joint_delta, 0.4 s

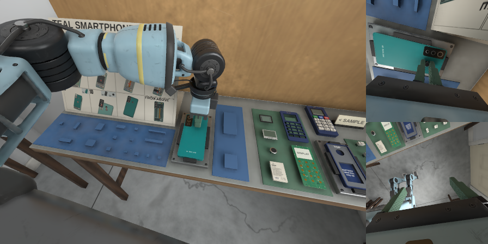R joints 63 131 -4 124 136 -93 22, 286 -408 286, 0 0 -100, 0 -100 0, 110. L joints 129 19 -100 89 -84 83 -15, 537 62 35, -1 1 -100, 99 10 -1, 11. Torso joints 322. Base. Head 16 50. Camera 215 21 414, 62 18 -77, 28 -96 0

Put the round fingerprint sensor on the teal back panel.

L499500499500499499500505 B500500500
